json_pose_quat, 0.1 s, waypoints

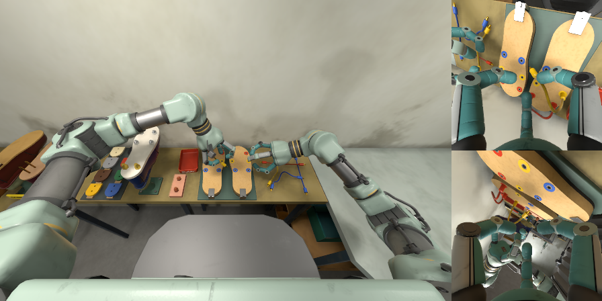R 465 -97 115, 12 85 -51, -99 9 -8, 37, tips 0 -27 132, 23 13 133, -23 14 132. L 468 11 121, -6 -40 -92, -67 69 -26, 35, tips 0 26 133, 22 -13 133, -23 -13 133. Base. Head 0 49. Camera 104 -1 582, 66 0 -75, 0 -100 0
{"right": {"position": [0.465, -0.097, 0.115], "rotation": [0.388, -0.601, 0.627, 0.307], "gripper": 0.037, "thumb": [0.000, -0.027, 0.132], "index": [0.023, 0.013, 0.133], "middle": [-0.023, 0.014, 0.132]}, "left": {"position": [0.468, 0.011, 0.121], "rotation": [0.099, 0.349, -0.915, 0.179], "gripper": 0.035, "thumb": [0.000, 0.026, 0.133], "index": [0.022, -0.013, 0.133], "middle": [-0.023, -0.013, 0.133]}, "base": [0.000, 0.000, 0.000], "head": [0.001, 0.849]}

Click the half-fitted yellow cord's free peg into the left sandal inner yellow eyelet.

{"right": {"position": [0.463, -0.105, 0.108], "rotation": [0.398, -0.600, 0.620, 0.311], "index": [0.023, 0.013, 0.132], "middle": [-0.023, 0.014, 0.133]}, "left": {"position": [0.471, 0.012, 0.099], "rotation": [0.113, 0.399, -0.890, 0.188], "gripper": 0.036}, "base": [0.000, 0.000, 0.001], "head": [0.014, 0.841]}
